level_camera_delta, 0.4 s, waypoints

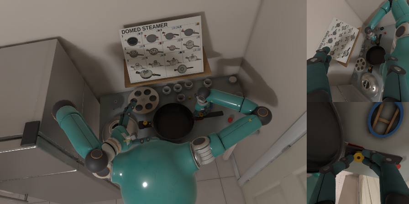R 150 1229 644, 0 100 -2, 90 0 43, 18, tips 0 -18 145, 12 17 146, -12 17 146. L -144 744 369, 47 45 76, 37 68 -64, 126, tips 0 75 145, 12 -74 147, -12 -74 147. Base. Camera 2178, -10 85 52, 99 12 0

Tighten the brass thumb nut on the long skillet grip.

R501500501500603499485t500514494i500487495m500488496 L500500500 B500500500
